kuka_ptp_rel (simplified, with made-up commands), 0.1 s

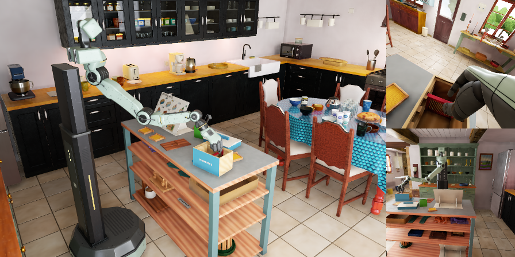R joints 55 46 56 -11 -65 42, 531 -661 144, 25 2 -97, -1 -100 -3, 8, tips 20 37 149, 21 76 150, 8 52 87, -13 48 79. Torso joints 732. Base. Camera -694 -1856 1007, 60 70 -39, 76 -65 -1

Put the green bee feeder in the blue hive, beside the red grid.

GRIP(9.0)
